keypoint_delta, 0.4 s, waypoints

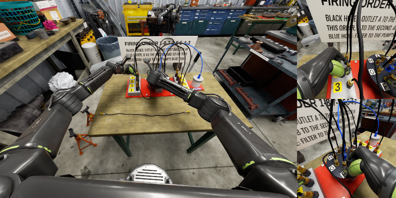R 51 451 579, -30 79 53, 84 -5 54, 2, tips 15 35 124, 16 58 126, 6 46 62, -10 43 56, -22 42 51. L -92 451 634, 61 78 15, 22 2 -98, 2, tips 15 -35 124, 16 -58 126, 6 -45 62, -10 -43 56, -22 -42 51. Base. Head 3 49. Camera 570, 0 76 65, 100 0 0

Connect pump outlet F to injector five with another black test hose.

R501507500503499501496499496t501516495i503484494m500500500r500500500l500500500 L501506500498501504500501496t502486495i502516494r500500500l500500500 B500500500 E499500
